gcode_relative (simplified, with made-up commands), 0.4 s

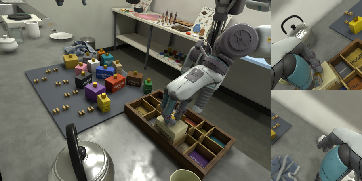R 591 -572 1163, 0 0 -100, 100 0 0, 119, tips 21 -14 152, 30 130 154, 6 130 155. L 668 283 996, 2 1 -100, -99 17 -1, 7, tips 21 -44 153, 33 -71 155, 9 -72 154. Base. Camera 1029 478 1339, -57 -59 -56, -76 64 10

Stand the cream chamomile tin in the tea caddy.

T2 G91 G1 X-0.2 Y0.2 Z-14.2 A0.0 B0.0 C0.0 S0.0
